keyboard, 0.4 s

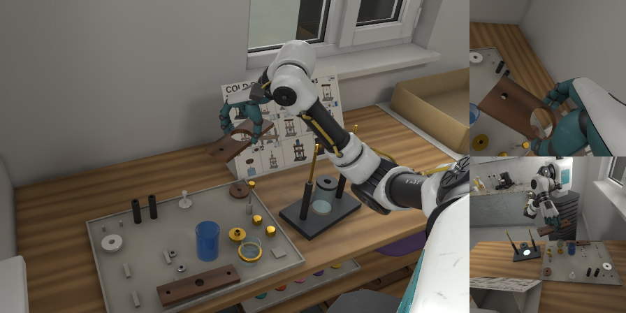R 33 513 783, 0 100 1, -81 0 58, 54, tips 15 12 124, 24 81 125, 6 81 125, -10 42 56, -22 42 51. Base. Camera 825, 2 60 80, 100 -4 0

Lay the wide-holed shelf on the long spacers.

> a2 s1 x14 B -1 -3 -0.7
